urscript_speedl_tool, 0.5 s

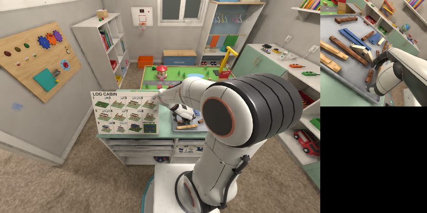R 159 646 450, 0 100 0, 100 -1 8, 63, tips 21 24 176, 33 109 178, 9 109 178, -14 57 94, -31 56 85. Base. Head 0 48. Camera 692, 0 74 67, 100 0 0

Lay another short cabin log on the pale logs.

speedl(in_tool([-0.002, 0.001, 0.030, 0.02, 0.00, 0.00]), a=5)
rq_move(137)
set_thumb([0.000, 0.000, 0.000])
set_index([0.000, 0.000, 0.000])
set_middle([0.000, 0.000, 0.000])
set_ring([0.000, 0.000, 0.000])
set_little([0.000, 0.000, 0.000])
set_base([0.000, 0.000, 0.000])
set_head([0.00, 0.00])
